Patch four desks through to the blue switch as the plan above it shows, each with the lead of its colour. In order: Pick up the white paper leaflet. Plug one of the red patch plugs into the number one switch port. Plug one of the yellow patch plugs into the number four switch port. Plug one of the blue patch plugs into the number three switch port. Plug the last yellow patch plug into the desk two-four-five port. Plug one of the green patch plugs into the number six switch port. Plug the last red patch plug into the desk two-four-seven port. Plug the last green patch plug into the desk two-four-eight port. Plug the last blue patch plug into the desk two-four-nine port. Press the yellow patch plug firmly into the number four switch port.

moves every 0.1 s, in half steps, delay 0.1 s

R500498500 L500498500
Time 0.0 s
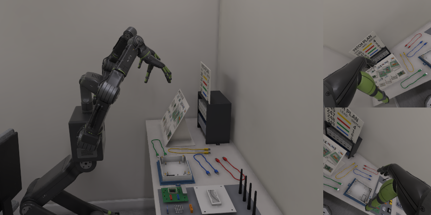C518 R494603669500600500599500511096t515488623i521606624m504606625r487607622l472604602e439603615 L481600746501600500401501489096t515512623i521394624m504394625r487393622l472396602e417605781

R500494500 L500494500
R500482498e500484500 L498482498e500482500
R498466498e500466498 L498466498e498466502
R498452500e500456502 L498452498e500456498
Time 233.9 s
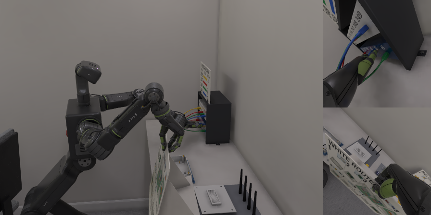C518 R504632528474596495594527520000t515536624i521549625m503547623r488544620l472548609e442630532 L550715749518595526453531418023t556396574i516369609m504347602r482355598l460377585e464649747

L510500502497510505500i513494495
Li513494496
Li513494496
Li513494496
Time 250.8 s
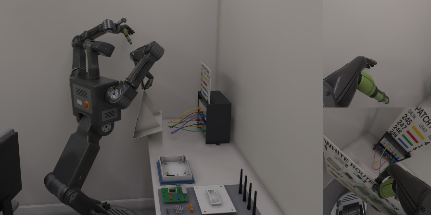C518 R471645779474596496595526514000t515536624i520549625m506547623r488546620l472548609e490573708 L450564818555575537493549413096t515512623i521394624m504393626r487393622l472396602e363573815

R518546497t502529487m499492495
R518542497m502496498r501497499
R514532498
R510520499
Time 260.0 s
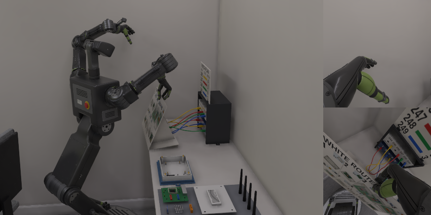C518 R497658771464593489589538527000t514537624i521550625m505549624r488547621l472548609e508586695 L451564818555575537493549413096t515512623i521394624m504393626r487393622l472396602e363573815

R520498483500510500500
R530498487
R542496496
R547496501500502500500
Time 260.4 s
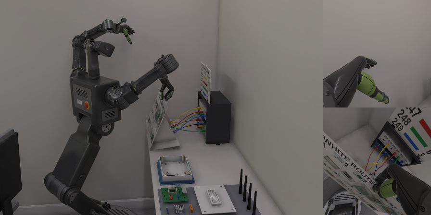C518 R503658769464593491590538522000t514537624i521550625m505549624r488547621l472548609e509586693 L451564817555575537493549413096t515512623i521394624m504393626r487393622l472396602e363573815

R547498503t498526488m500492495r500498499
R547498503502500500500
R545498503e504508501
R541498506
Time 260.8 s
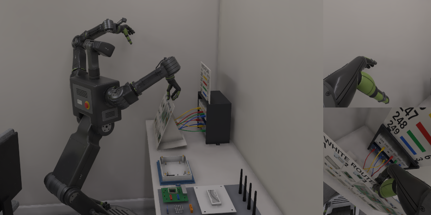C518 R513659770463593491590538521000t515537624i521550625m505548624r488547621l472548609e511590692 L451564818555575537493549413096t515512623i521394624m504393626r487393622l472396602e363573815

R536498511500500502500
R532502513
R529506516501500504500
R527508516499500504500
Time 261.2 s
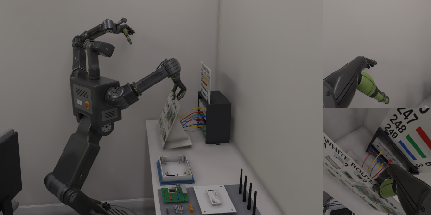C518 R522660773462592491590539521000t515537624i521550625m505548624r488547621l472548609e512592694 L451564817555575537493549413096t515512623i521394624m504393626r487393622l472396602e363573815

R524508513499500504500
R522510511501500506500
R521510507499500508500
R519512505499500508500
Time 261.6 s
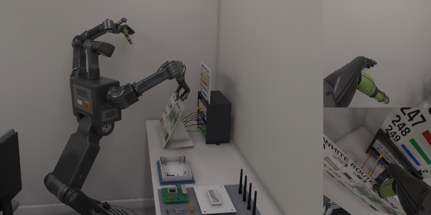C518 R527662776458590490588544521000t515537624i521550625m505548624r488547621l472548609e513596698 L451564817555575537493549413096t515512623i521394624m504393626r487393622l472396602e363573815

R519512505499500506500
R515510504499500506500t499526488
R509506503
R506504501500500502500
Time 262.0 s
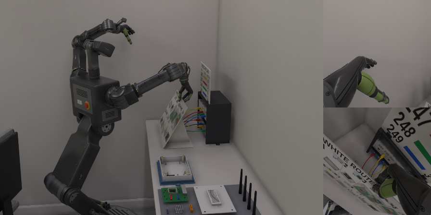C518 R531664777453587489585549521000t514536624i521549625m505548624r488547621l472548609e514600702 L451564817555574537493549413096t515512623i521394624m504393626r487393622l472396602e363573815

hold
hold
hold
Rt500526489i498484493
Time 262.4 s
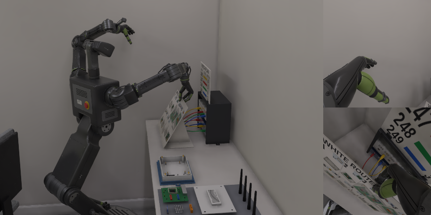C518 R531664777452587489585549521000t514536624i521548625m505547624r488546621l472548609e514601703 L451564817555575537493549413096t515512623i521394624m504393626r487393622l472396602e363573815

R497504496t500513496i499492497m500497498
R497502494t500499500i500501500m500501500r500501500
Rt500498500i500503501m500503500r500503500l500503500
R497500496t499496500i500508502m500505500r500505500l499505500
R497498496t499491499i501516501m500514501r500515501l499513501
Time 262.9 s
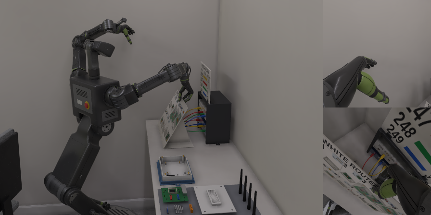C518 R531665777452587489584549521002t515532625i521550625m505549623r488548620l472549608e514601702 L451564818555575537493549413096t515512623i521394624m504393626r487393622l472396602e363573815

Rt500485499i500520500m500517501r500517501l499519501
R502490498t500492500i500515499m499515502l500514501
R506482501t501499500i500508499r500509500l502509500
R512472502l501505499e492488513
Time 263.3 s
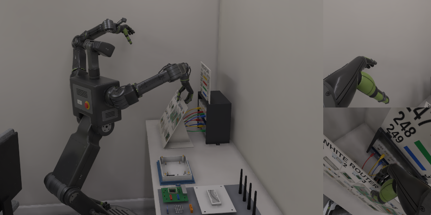C518 R531664777452587489585549521031t514521624i521568626m505566625r488564621l471567610e514601702 L451564817555575537493549413096t515512623i521394624m504393626r487393622l472396602e363573815

R517464504m500501500
R521456503r499502500l500502500
R519454503
R516448502
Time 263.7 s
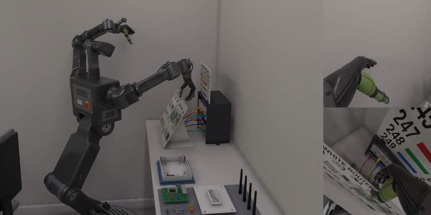C518 R536656778452587489585549521031t515524624i521570625m504569625r488570621l472572609e512598705 L451564817555575537493549413096t515512623i521394624m504393626r487393622l472396602e363573815

R510444499
R496442486498500502500
R483446468499500506500
R472454446500498510500e503474451
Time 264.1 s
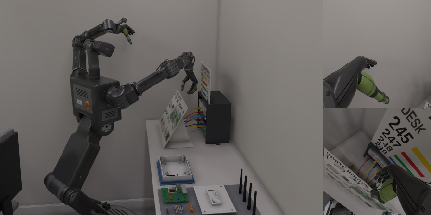C518 R537644777451586488584550520031t515524624i521570625m504569625r487570621l473572609e511595704 L451564818555575537493549413096t515512623i521394624m504393626r487393622l472396602e363573815

R461464429498498514500e506476432
R454472420498498516500e511484424
R448476421498496516500e509492422
R446482425496496517500e505498426
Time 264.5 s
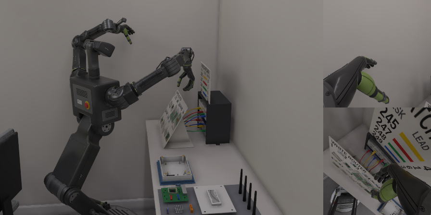C518 R528637761443581487578559521031t515524624i521570625m504569625r487570621l473572609e512590687 L451564817555574537493549413096t515512623i521394624m504393626r487393622l472396602e363573815

R447486431496496517500e504502435
R458490448498498512500
R473494468499498508500
R485496484
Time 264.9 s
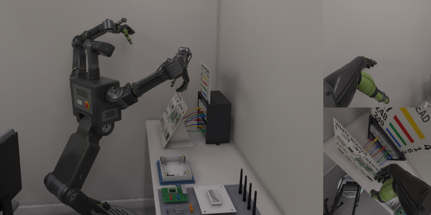C518 R518634748435575485572566522031t515524624i521570625m504569625r487570621l473572609e513591675 L451564817555575537493549413096t515512623i521394624m504393626r487393622l472396602e363573815

R493498495498500502500
hold
R498498500
hold
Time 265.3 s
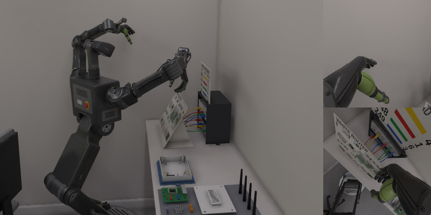C518 R517634747434574484571568521031t515524624i521570625m504569625r487570621l473572609e513591675 L451564817555575537493549413096t515512623i521394624m504393626r487393622l472396602e363573815

hold
hold
R496498501
hold
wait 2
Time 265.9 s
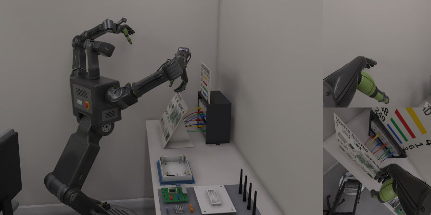C518 R517634747434574484570568521031t515524624i521570625m504569625r487570621l473572609e513591675 L451564817555575537493549413096t515512623i521394624m504393626r487393622l472396602e363573815

hold
hold
hold
hold
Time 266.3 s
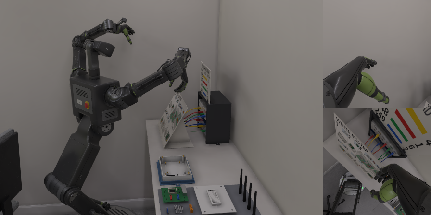C518 R517634747434574484570568521031t515524624i521570625m504569625r487570621l473572609e513591675 L451564817555575537493549413096t515512623i521394624m504393626r487393622l472396602e363573815

hold
hold
hold
hold
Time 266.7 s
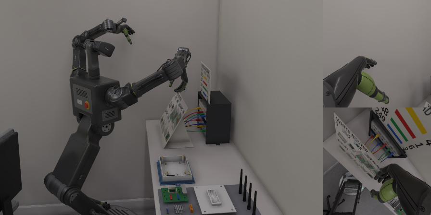C518 R517634747434574484570568521031t515524624i521570625m504569625r487570621l473572609e513591675 L451564817555575537493549413096t515512623i521394624m504393626r487393622l472396602e363573815

done
